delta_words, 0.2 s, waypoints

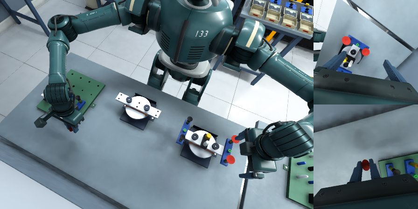R -310 667 225, -11 97 -21, -90 -1 43, 21. L 310 541 97, 1 100 1, -11 1 -99, 110. Base. Camera 757, 5 89 46, 100 -6 0

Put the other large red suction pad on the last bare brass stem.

R left 40 up 11 away 36 tipaway 0 close 1 L right 0 tipaway 0
